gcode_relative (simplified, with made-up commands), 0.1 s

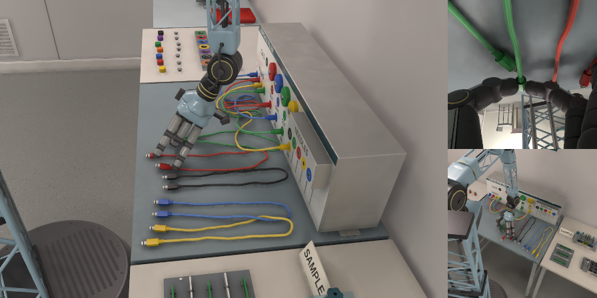R 433 -183 877, -43 28 -86, -62 -78 5, 8, tips 0 -18 160, 30 108 170, 0 14 159, -30 97 176. Camera 34 -1026 1566, 44 65 -62, 84 -54 3

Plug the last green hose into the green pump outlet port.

G91 G1 X1.6 Y-0.3 Z10.4 A0.0 B-0.7 C1.0 S0.0
M100 (index) 0.0 -1.2 0.5
M100 (middle) 0.0 -0.9 -1.1
